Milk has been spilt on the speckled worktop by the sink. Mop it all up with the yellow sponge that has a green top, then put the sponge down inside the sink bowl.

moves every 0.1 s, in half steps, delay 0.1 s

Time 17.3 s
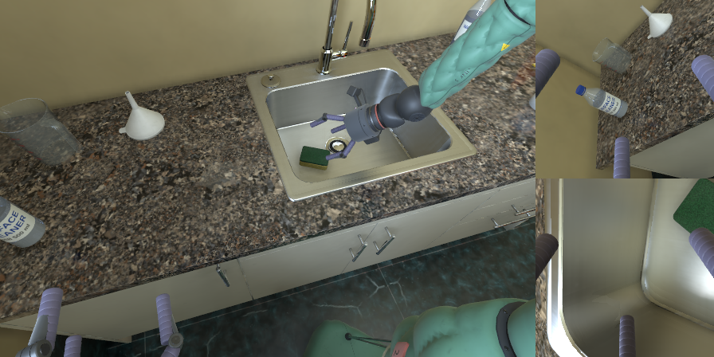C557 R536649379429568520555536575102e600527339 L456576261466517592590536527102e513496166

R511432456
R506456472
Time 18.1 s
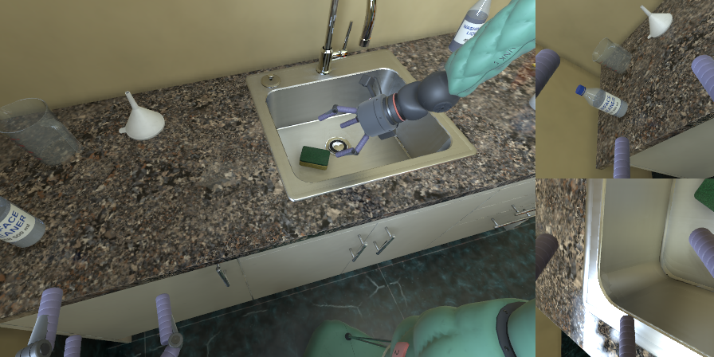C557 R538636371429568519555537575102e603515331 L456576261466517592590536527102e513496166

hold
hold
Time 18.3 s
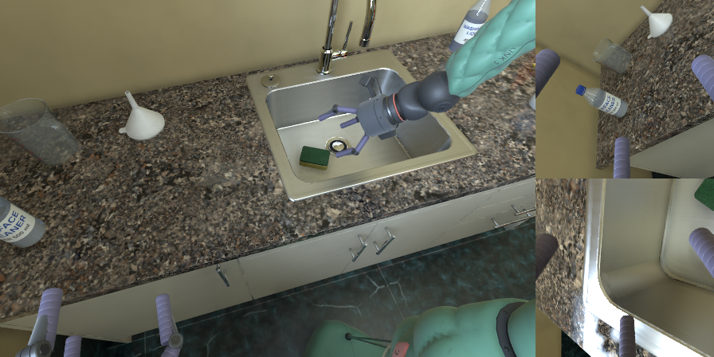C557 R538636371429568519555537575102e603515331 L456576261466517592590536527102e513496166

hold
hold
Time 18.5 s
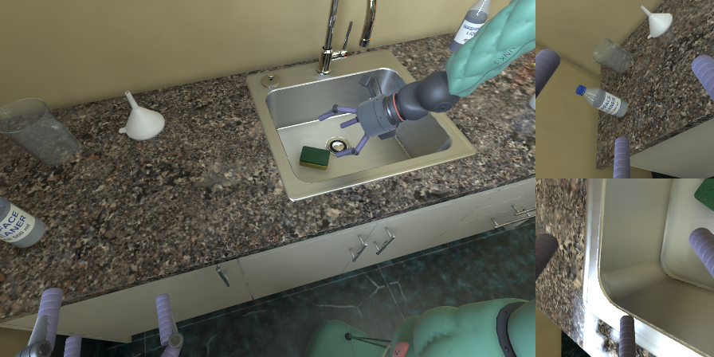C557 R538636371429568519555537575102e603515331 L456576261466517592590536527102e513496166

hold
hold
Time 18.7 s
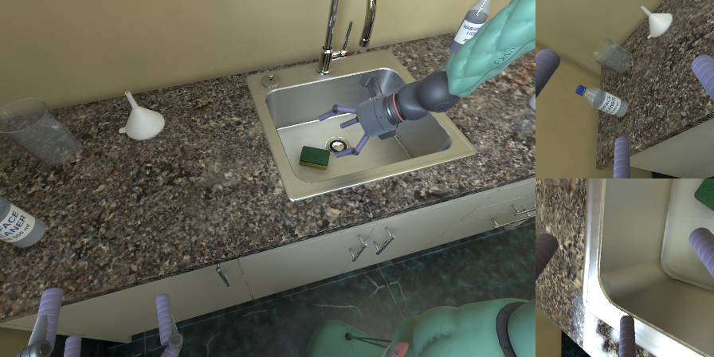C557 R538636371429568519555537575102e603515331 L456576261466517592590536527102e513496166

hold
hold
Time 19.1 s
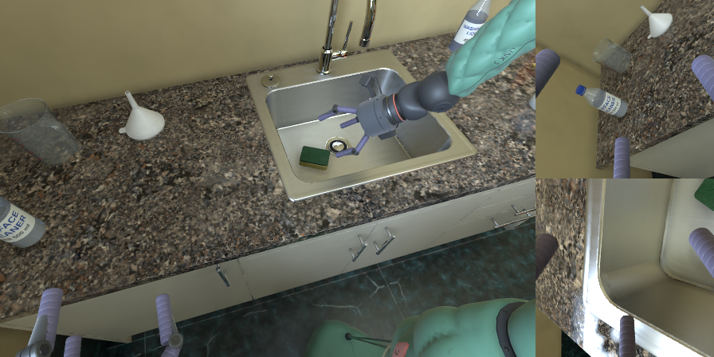C557 R538636371429568519555537575102e603515331 L456576261466517592590536527102e513496166

hold
hold
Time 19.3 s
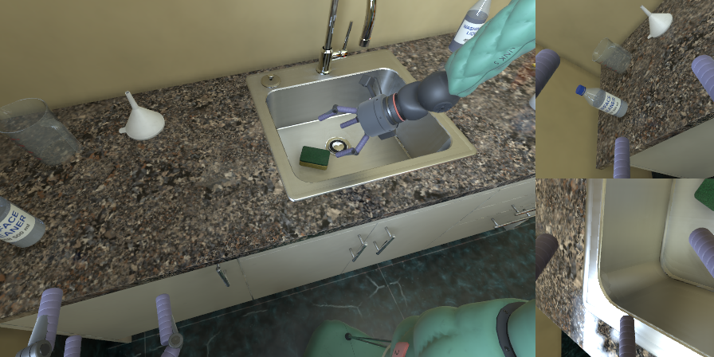C557 R538636371429568519555537575102e603515331 L456576261466517592590536527102e513496166

done
